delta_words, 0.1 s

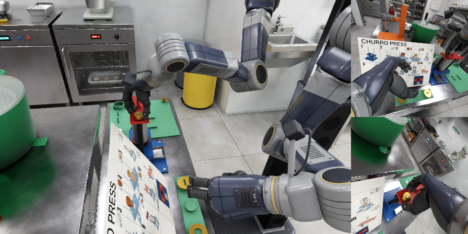R -97 387 554, 0 100 1, -75 -1 66, 39, tips 14 20 124, 24 74 125, 6 74 125, -10 41 66, -21 39 59. L 91 392 314, -20 67 72, 96 0 27, 59, tips 15 -9 124, 23 -84 125, 6 -84 125, -10 -41 66, -21 -39 60. Base. Camera 643, 2 59 81, 100 -4 0

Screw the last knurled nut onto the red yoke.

R left 1 up 28 away 1 tipaway 0 open 3t500499500i500502500m500502500r500500500l500500499 L right 0 close 1t500501500i500500500m500499500r500500500l500500500 B500500500
